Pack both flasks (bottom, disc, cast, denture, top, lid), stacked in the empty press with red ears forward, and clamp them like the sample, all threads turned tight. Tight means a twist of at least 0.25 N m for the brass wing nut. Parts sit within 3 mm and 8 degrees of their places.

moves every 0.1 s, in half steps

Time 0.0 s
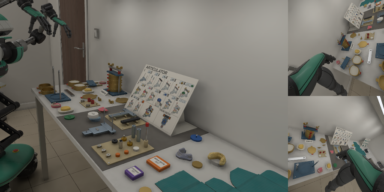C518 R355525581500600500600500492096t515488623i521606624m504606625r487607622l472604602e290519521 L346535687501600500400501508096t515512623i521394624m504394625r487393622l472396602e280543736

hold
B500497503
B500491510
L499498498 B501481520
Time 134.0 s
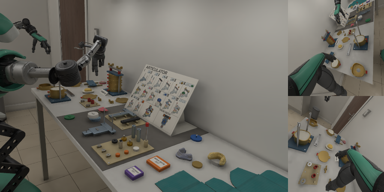C518 R433582590500600498470502595096t515491624i524603625m507604626r490540566l478539559e421560493 L318564667500600499402500518096t515512623i524394624m506394625r490459566l479461559e227547630

R575574535501510497500i500503499 L588500517502524499500e593480526
R573574535501510497500 L568500511502518499500e574484515
R572574534501510497500e504512536 L548498508502514499500e555490509
R572574534503510496500 L534500506500510500500e546494507
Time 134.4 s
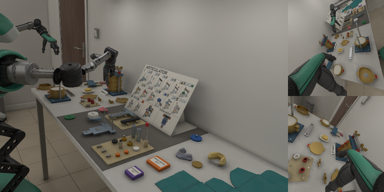C518 R447596597500600498476502597096t515489623i524605625m507606625r490540566l478539559e423563500 L331564669500600499405500530096t515512623i524394624m506394625r490459566l479461559e245544635

R573572535503510496500 L517498503
R572576534501510497500 L504500500
R572574534501510497500
R568568534501508497500
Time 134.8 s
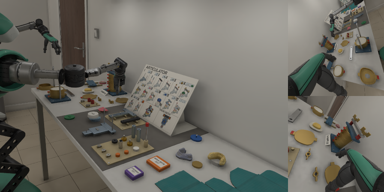C518 R464614605501600499484502599096t515489623i524605625m507606625r490540566l478539559e422568512 L333564670500600499405500532096t515512623i524394624m506394625r490459566l479461559e248543635

R553552525501506497500 L500500500
R533534517502506499500
R520518510
R512510507
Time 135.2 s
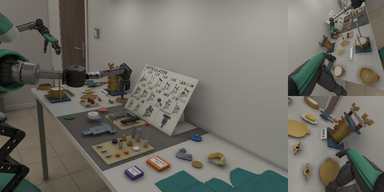C518 R471621608501600499487501599096t515489623i524605625m507606625r490540566l478539559e420571523 L333564670500600499405500532096t515512623i524394624m506394625r490459566l479461559e248543635

R509506505
R505504502501500497500
R503502501
hold
R500500500
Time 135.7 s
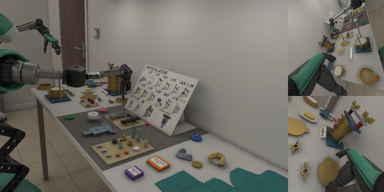C518 R472622609502600500487501599096t515489623i524605625m507606625r490540566l478539559e420571525 L333564670500600499405500532096t515512623i524394624m506394625r490459566l479461559e248543635

hold
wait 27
R499508494
R499516489
R500520491
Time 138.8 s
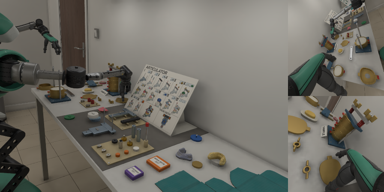C518 R472624607502600500487501599096t515489623i524605625m507606625r490540566l478539559e420572524 L333564670500600499405500532096t515512623i524394624m506394625r490459566l479461559e248543635

R500520496
R499518498
R500514500
R500508500
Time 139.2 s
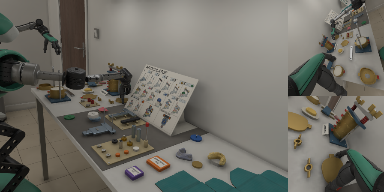C518 R472628607502600500487501599096t515489623i524605625m507606625r490540566l478539559e420574524 L333564670500600499405500532096t515512623i524394624m506394625r490459566l479461559e248543635

R500506500
hold
R499502498
Rm499500501
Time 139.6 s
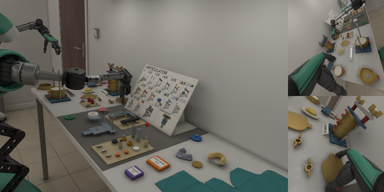C518 R472628607502600500487500599096t515489623i524605625m507606625r490540566l478539559e420574523 L333564670500600499405500532096t515512623i524394624m506394625r490459566l479461559e248543635

R501502497
R499502498497500499500
hold
hold
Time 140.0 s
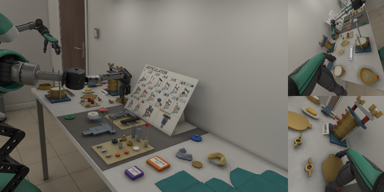C518 R472628607503600500487501599096t515489623i524605625m506606625r490540566l478539559e420574523 L333564669500600499405500532096t515512623i524394624m506394625r490459566l479461559e248543635

R502504499m500499500
R502504499498500501500
hold
Rm499498500
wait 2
